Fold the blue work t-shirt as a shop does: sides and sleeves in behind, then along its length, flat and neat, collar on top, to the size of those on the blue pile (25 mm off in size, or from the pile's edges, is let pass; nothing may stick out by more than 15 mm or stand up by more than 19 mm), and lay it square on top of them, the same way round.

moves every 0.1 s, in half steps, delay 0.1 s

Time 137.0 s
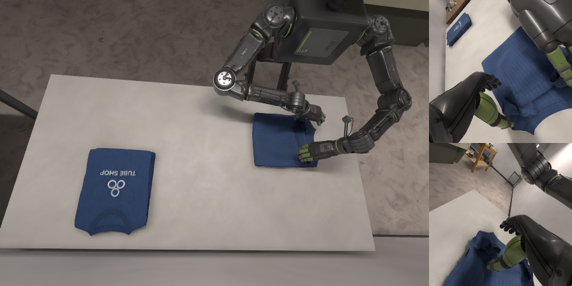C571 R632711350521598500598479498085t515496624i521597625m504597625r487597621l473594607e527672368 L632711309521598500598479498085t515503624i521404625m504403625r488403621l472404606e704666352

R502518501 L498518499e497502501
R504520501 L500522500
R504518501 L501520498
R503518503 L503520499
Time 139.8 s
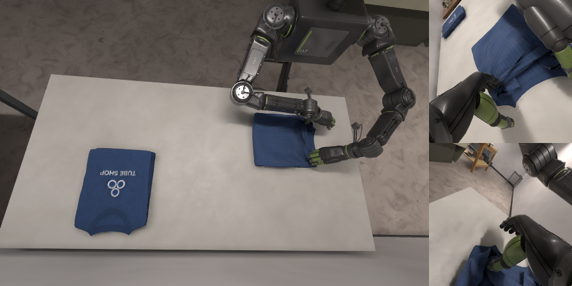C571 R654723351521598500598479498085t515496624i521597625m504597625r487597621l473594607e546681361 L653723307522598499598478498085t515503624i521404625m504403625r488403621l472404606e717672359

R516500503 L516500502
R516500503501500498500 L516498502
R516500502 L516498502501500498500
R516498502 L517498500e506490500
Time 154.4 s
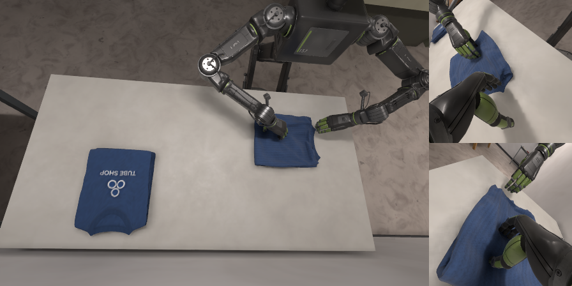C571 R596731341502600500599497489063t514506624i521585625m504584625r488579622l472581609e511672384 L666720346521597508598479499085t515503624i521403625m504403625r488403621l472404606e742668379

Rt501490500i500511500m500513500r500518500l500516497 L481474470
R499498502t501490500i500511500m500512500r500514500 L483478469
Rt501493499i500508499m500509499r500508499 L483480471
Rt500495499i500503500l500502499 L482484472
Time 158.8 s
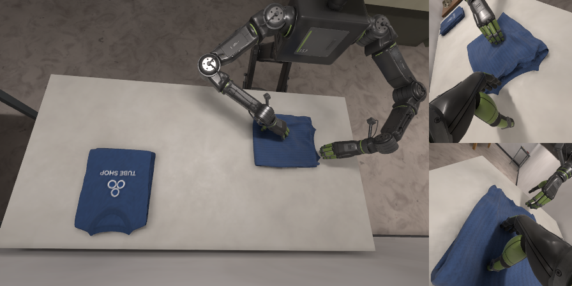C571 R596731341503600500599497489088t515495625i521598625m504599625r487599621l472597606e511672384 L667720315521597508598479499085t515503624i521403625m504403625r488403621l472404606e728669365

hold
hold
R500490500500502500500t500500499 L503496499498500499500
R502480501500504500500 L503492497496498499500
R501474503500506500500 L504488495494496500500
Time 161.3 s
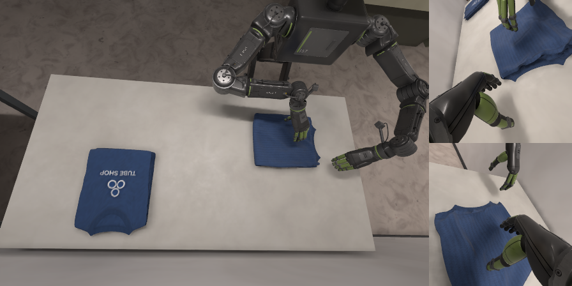C571 R616712337498600504550505414088t515496625i521598625m504599625r487599621l472597606e530669365 L674713301518598505595482526085t515503624i521403625m504403625r488403621l472404606e730666365

R529498497502536501500 L506498489499492502500
R526498499502536501500 L505498491499494502500
R527498497503536499500 L503498491499494502500
R527498497503536499500 L503498491500492500500e497492497
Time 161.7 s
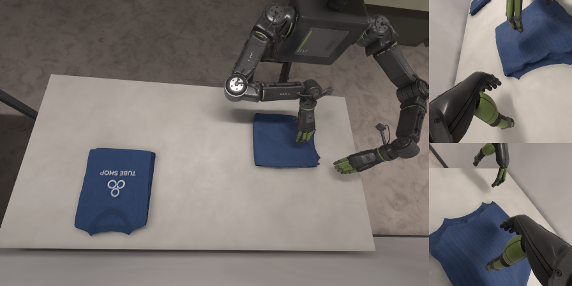C571 R622712336499600506525506403088t515496625i521598625m504599625r487599621l472597606e542672359 L675713299516599505593483532085t515503624i521403625m504403625r488403621l472404606e729666365

R527500497502534501500 L503498491498492499500
R526500499504534501500 L505496491497494501500
R524500498504534499500e552502484 L505498493499494502500
R524500498503532499500e548490485 L505498493500494500500
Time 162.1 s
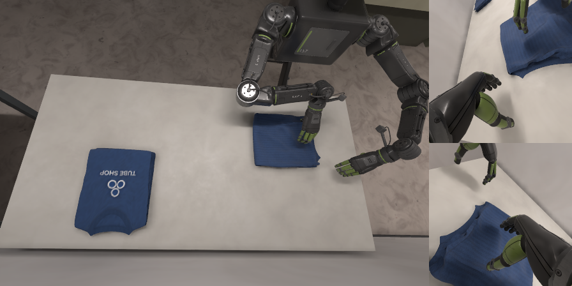C571 R628712335501600509498509400088t515496625i521598625m504599625r487599621l472597606e554673355 L676713296515599506592484537085t515503624i521403625m504403625r488403621l472404606e729665365

R524500498503530499500e548480485 L503500492500494500500
R522498497503530499500e545474486 L500498494500494500500
R522502499502530501500e543474487 L502500494500494500500
R520500498502528501500e542474489 L502500494497494501500
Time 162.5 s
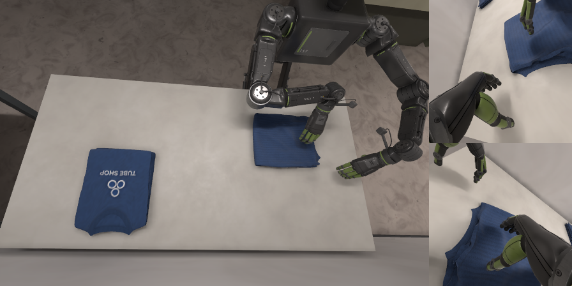C571 R634713334504599510474511404088t515496625i521598625m504599625r487599621l472597606e564668352 L677713294514599507590484541085t515503624i521403625m504403625r488403621l472404606e729665364

R520502498502526501500e537476492 L501500496497496501500
R520502498503526499500e536476494 L501498496500496500500
R518502498503524499500e534476495 L502500494500494500500
R515502499502522501500e531476496 L501500496
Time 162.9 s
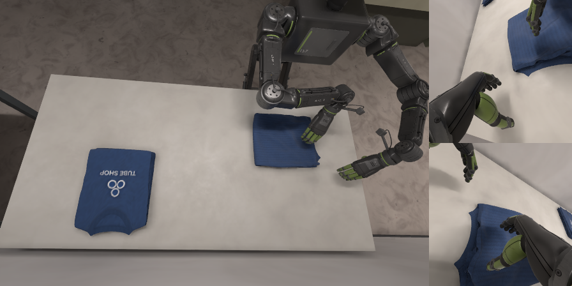C571 R639714333506599511453513412088t515496625i521598625m504599625r487599621l472597606e572663351 L678714292513599507588486545085t515503624i521403625m504403625r488403621l472404606e728665364

R515500499500520500500e535476497 L501500498500496500500
R515500499500518500500e528484499 L501500498
R511502500501516498500e521498501 L501500498498496499500
R506500502501510498500
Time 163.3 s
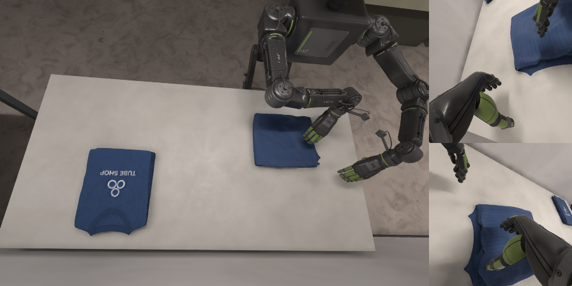C571 R643714332508599511443513419088t515496625i521598625m504599625r487599621l472597606e578659351 L679714291513599507587486547085t515503624i521403625m504403625r488403621l472404606e728666364

R501498503500504500500 L497498501500500500500
hold
hold
hold
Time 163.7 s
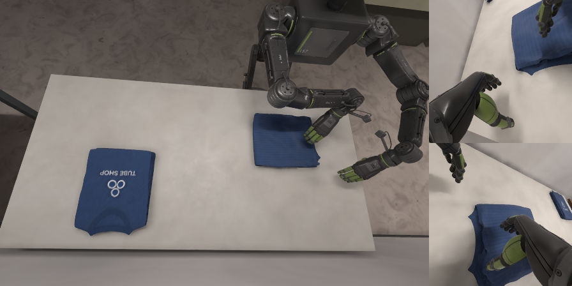C571 R643714332508599511440514421088t515496625i521598625m504599625r487599621l472597606e579660351 L678714291512599507587486547085t515503624i521403625m504403625r488403621l472404606e728666364

hold
R496498501
L497496503
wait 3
B500500498
B499500490
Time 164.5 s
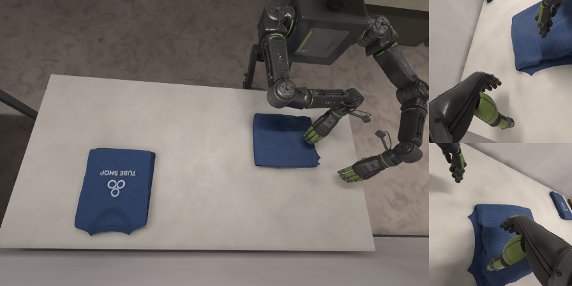C571 R643714332508599511440514421088t515496625i521598625m504599625r487599621l472597606e578660351 L678714291512599507587486547085t515503624i521403625m504403625r488403621l472404606e728666364

B498501479
B497502466
B496502456
B496502446
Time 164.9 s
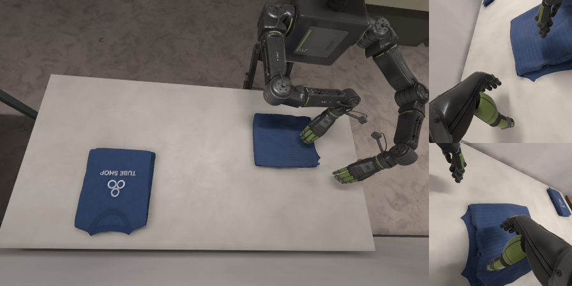C571 R635714332509599510434514426088t515496625i521598625m504599625r487599621l472597606e571660357 L667714289513599506590486541085t515503624i521403625m504403625r488403621l472404606e721666356

B495502439
B494503432
B494503427
B494503424
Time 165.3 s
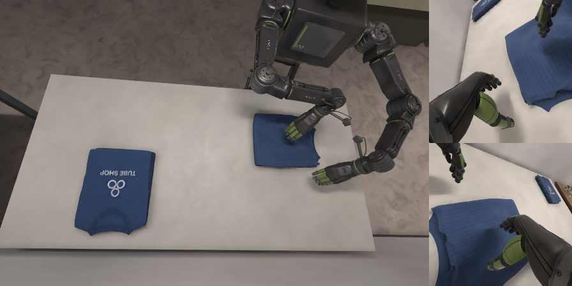C571 R616715335511599508421514440088t515496625i521598625m504599625r487599621l472597606e557660372 L639714286514599503596486522085t515503624i521403625m504403625r488403621l472404606e704666341

B494503424
B494503425
B494503428
B494503432
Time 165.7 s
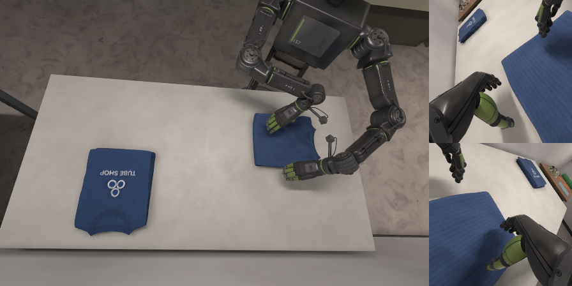C571 R594714343513599506409514460088t515496625i521598625m504599625r487599621l472597606e545660393 L605714290514599500599486499085t515503624i521403625m504403625r488403621l472404606e681666329

B494503439
B495502447
B497502457
B498501467
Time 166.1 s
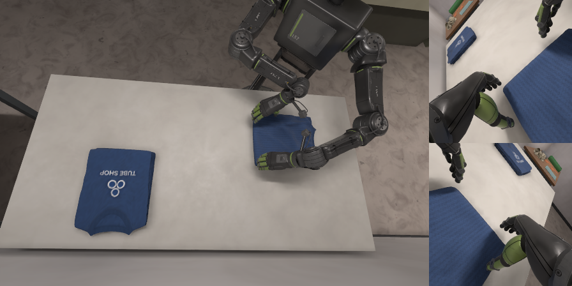C571 R579714353513599503404514477088t515496625i521598625m504599625r487599621l472597606e540660409 L580714299514599497597486482085t515503624i521403625m504403625r488403621l472404606e663666323

B498501478
B499500490
hold
hold
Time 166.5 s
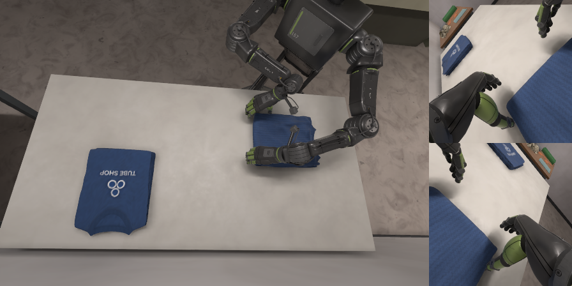C571 R574714356514599502403514482088t515496625i521598625m504599625r487599621l472597606e539660413 L572714302514599497596486476085t515503624i521403625m504403625r488403621l472404606e659666322

hold
R501500503t500501499i500495500m500496500r500496500l500496502 L501498503t500495500i500504500m500503500r500504500l500503501
Rt500510499i500487500m500487500r500488500l500489503 L505500504t500486500i500512500m500512500r500512500l500511503
R503502503t500510499i500487500m500487500r500488500l500489503 L507500505t500486500i500512500m500512500r500512500l500512502
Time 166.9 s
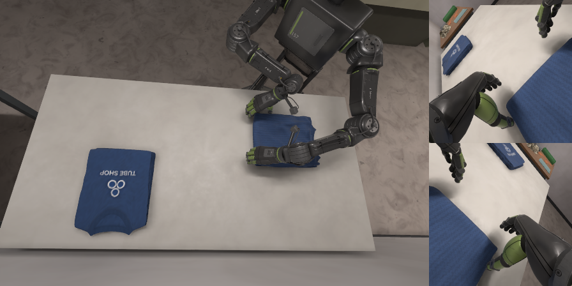C571 R574715356513599503403514482079t515499624i521592625m504593625r487594622l472592608e539660413 L573715302514599497596486476075t515498624i521409625m504408625r488408621l473410609e659666322

R503502503t500511500i500487500m500488500r500488500l500487501 L505502504499498502500t500487500i500512500m500512500r500512500l500511500
R503504503499498502500t500513500i500489500m500489500r500488500 L503504503t500499500i500502500m500503500r500506500l500502499
R501504503t500511500i500495500m500495500r500495500 L503504503t500494500i500503500m500501500r500506500l499500499
R501506503t500504500i500496500m500495500r500495500 L503504503t500497500i500505500m500505500r500504500l500501500
